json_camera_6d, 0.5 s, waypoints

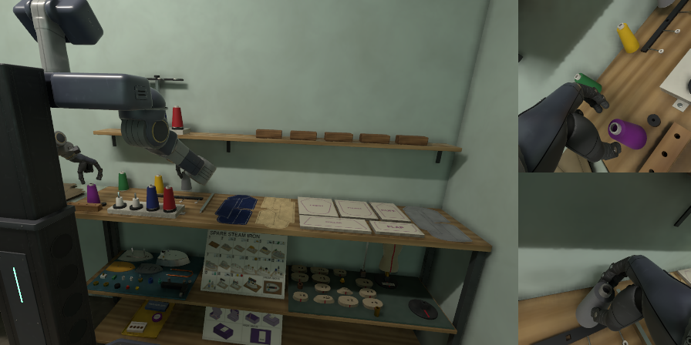R -386 11 1393, -8 83 56, 72 -34 61, 32, tips 15 22 124, 23 69 125, 5 68 125, -10 43 56, -22 42 51. L -805 33 1270, -1 96 29, -45 25 -86, 58, tips 15 -10 125, 24 -83 125, 7 -83 126, -10 -40 66, -21 -39 59. Base. Camera 522, 3 -96 -27
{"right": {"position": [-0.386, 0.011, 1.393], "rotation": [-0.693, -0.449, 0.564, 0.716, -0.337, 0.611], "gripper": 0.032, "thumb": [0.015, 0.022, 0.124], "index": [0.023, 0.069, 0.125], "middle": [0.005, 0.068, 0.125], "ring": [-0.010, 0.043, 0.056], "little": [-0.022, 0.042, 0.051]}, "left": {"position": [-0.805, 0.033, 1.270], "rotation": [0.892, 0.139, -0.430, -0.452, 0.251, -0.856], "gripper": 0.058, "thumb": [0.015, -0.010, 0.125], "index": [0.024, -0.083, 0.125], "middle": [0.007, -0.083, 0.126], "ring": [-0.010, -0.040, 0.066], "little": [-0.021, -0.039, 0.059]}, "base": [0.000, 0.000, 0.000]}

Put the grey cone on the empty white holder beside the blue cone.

{"right": {"position": [-0.457, -0.010, 1.297], "rotation": [-0.889, -0.368, 0.271, 0.415, -0.400, 0.817], "gripper": 0.017, "thumb": [0.019, 0.057, 0.112], "index": [0.021, 0.051, 0.120], "middle": [0.005, 0.053, 0.119], "ring": [-0.011, 0.043, 0.056], "little": [-0.021, 0.042, 0.051]}, "left": {"position": [-0.805, 0.033, 1.270], "rotation": [0.892, 0.139, -0.430, -0.452, 0.251, -0.856], "gripper": 0.058, "thumb": [0.015, -0.009, 0.125], "index": [0.024, -0.083, 0.125], "middle": [0.007, -0.084, 0.126], "ring": [-0.010, -0.040, 0.066], "little": [-0.021, -0.039, 0.059]}, "base": [0.000, 0.000, 0.000]}
